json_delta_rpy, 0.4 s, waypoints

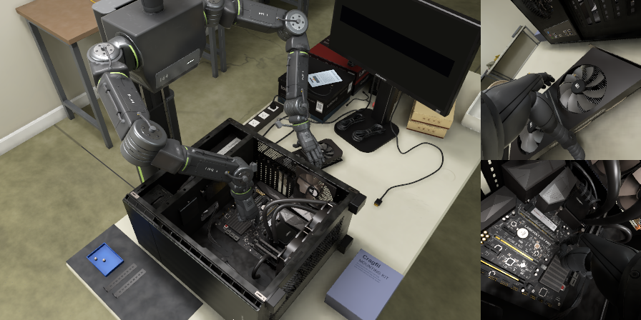R 509 -133 73, -43 -2 -90, 90 -10 -42, 0, tips 27 66 80, 23 90 103, 5 33 54, -8 31 49, -18 32 46. L 495 229 31, 0 0 -100, -93 38 0, 81, tips 12 29 91, 17 -107 92, 3 -108 93, -11 -109 89, -25 -104 72. Base. Camera 1036 -711 1169, -46 50 -73, 75 66 -2

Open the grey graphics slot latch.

{"right": {"position": {"x": -4.2, "y": -0.1, "z": 43.4}, "rotation": {"roll": -0.1, "pitch": 1.1, "yaw": 0.1}, "thumb": {"thumb_x": -0.1, "thumb_y": 0.1, "thumb_z": -0.2}, "index": {"index_x": 2.0, "index_y": 4.3, "index_z": -2.8}, "middle": {"middle_x": 0.1, "middle_y": 0.1, "middle_z": 0.4}, "ring": {"ring_x": 0.0, "ring_y": 0.2, "ring_z": -0.2}, "little": {"little_x": 0.2, "little_y": 0.0, "little_z": 0.0}}, "left": {"position": {"x": 1.4, "y": 0.2, "z": -0.8}, "thumb": {"thumb_x": 0.0, "thumb_y": -4.0, "thumb_z": 4.0}, "index": {"index_x": 0.0, "index_y": 8.6, "index_z": 7.0}, "middle": {"middle_x": 0.0, "middle_y": 9.5, "middle_z": 7.0}, "ring": {"ring_x": 0.1, "ring_y": 8.8, "ring_z": 7.0}, "little": {"little_x": 1.8, "little_y": 6.3, "little_z": 6.8}}, "base": {"forward": 0.0, "left": -0.1, "turn_left": 0.0}}
